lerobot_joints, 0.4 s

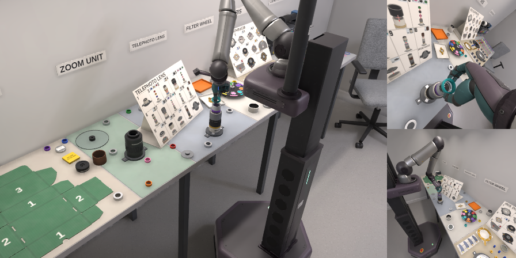R joints 2 61 38 131 81 -70 -1, 346 67 197, 0 0 -100, 50 -86 0, 37, tips 15 20 124, 24 72 125, 7 72 125, -10 43 56, -22 42 51. Torso joints 911. Base. Camera -586 1250 1056, 55 -61 -57, -72 -69 3
{"j1.pos": 1.9, "j2.pos": 60.6, "j3.pos": 38.2, "j4.pos": 130.7, "j5.pos": 80.8, "j6.pos": -70.1, "j7.pos": -0.8, "grip.pos": 39, "thumb_x.pos": 14.6, "thumb_y.pos": 19.9, "thumb_z.pos": 124.3, "index_x.pos": 24.0, "index_y.pos": 72.2, "index_z.pos": 125.3, "middle_x.pos": 6.6, "middle_y.pos": 71.8, "middle_z.pos": 125.2, "ring_x.pos": -10.0, "ring_y.pos": 43.0, "ring_z.pos": 56.0, "little_x.pos": -21.8, "little_y.pos": 41.6, "little_z.pos": 50.8, "t1.pos": 911.0, "forward.pos": 0.0, "left.pos": 0.0, "turn_left.pos": 0.0}

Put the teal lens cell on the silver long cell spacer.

{"j1.pos": 1.9, "j2.pos": 61.2, "j3.pos": 37.7, "j4.pos": 130.5, "j5.pos": 80.2, "j6.pos": -70.0, "j7.pos": -0.6, "grip.pos": 23, "thumb_x.pos": 15.8, "thumb_y.pos": 34.1, "thumb_z.pos": 121.9, "index_x.pos": 23.2, "index_y.pos": 64.5, "index_z.pos": 124.1, "middle_x.pos": 6.4, "middle_y.pos": 65.7, "middle_z.pos": 123.5, "ring_x.pos": -10.1, "ring_y.pos": 43.2, "ring_z.pos": 55.8, "little_x.pos": -21.3, "little_y.pos": 41.2, "little_z.pos": 51.6, "t1.pos": 911.0, "forward.pos": 0.0, "left.pos": 0.1, "turn_left.pos": 0.0}
